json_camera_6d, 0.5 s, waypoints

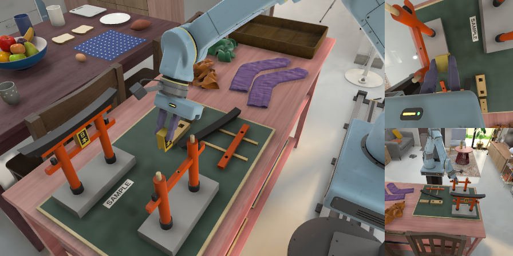R -71 7 654, -28 93 23, -83 -35 43, 20. Base. Camera 660, -3 -75 -66
{"arm": {"position": [-0.071, 0.007, 0.654], "rotation": [-0.486, 0.070, -0.871, -0.829, -0.354, 0.434], "gripper": 0.020}, "base": [0.000, 0.000, 0.000]}

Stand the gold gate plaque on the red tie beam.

{"arm": {"position": [-0.040, 0.048, 0.602], "rotation": [-0.461, 0.077, -0.884, -0.848, -0.331, 0.414], "gripper": 0.000}, "base": [0.000, -0.001, 0.000]}
